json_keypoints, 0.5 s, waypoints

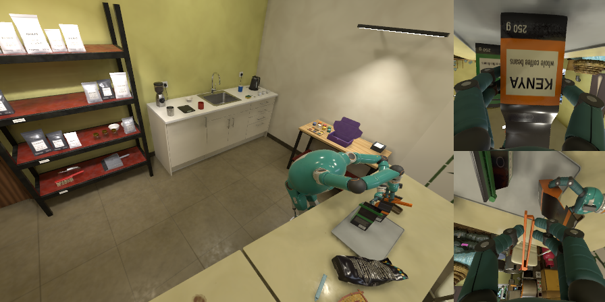R 490 -75 282, 29 13 -95, -39 92 0, 13, tips 0 -17 145, 12 16 146, -12 11 146. L 495 17 91, 35 -87 -35, 93 38 0, 78, tips 0 50 145, 12 -45 147, -12 -45 146. Base. Camera 403 -1550 1227, -59 55 -59, 63 77 8
{"right": {"points": [454.8, -90.1, 395.4, 496.3, -90.1, 281.6, 483.4, -59.5, 281.8], "thumb": [0.0, -16.7, 144.9], "index": [11.5, 15.9, 145.8], "middle": [-11.5, 11.4, 146.3]}, "left": {"points": [452.7, 121.8, 132.7, 540.1, 35.8, 90.9, 449.6, -0.9, 91.3], "thumb": [0.0, 49.9, 145.4], "index": [11.5, -44.9, 146.5], "middle": [-11.5, -44.7, 146.4]}, "base": [0.0, 0.0, 0.000]}

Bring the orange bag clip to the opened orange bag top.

{"right": {"points": [428.8, -56.2, 390.1, 469.8, -50.5, 277.0, 460.6, -32.8, 276.3], "thumb": [0.0, -12.5, 143.5], "index": [11.5, 13.3, 145.1], "middle": [-11.5, 6.9, 144.4]}, "left": {"points": [452.2, 120.7, 129.3, 534.2, 33.2, 87.3, 457.4, 0.8, 87.7], "thumb": [0.0, 37.2, 145.3], "index": [11.5, -36.2, 146.2], "middle": [-11.5, -35.1, 146.1]}}
